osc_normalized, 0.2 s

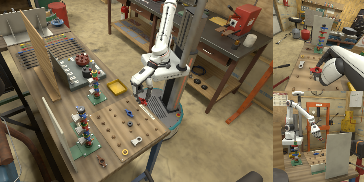R 413 467 197, 0 39 -92, 100 1 0, 13, tips 21 42 176, 22 87 178, 10 63 90, -14 60 80, -31 59 72. Base. Camera 755 1105 983, -30 -64 -71, -93 35 8

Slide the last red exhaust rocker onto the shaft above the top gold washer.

[0.118, -0.178, 0.194, -0.001, -0.005, -0.015, 1.00, 0.000, 0.000, 0.000, 0.000, 0.000, 0.000, 0.000, 0.000, 0.000, 0.000, 0.000, 0.000, 0.000, 0.000, 0.000, 0.000, 0.000, 0.000]
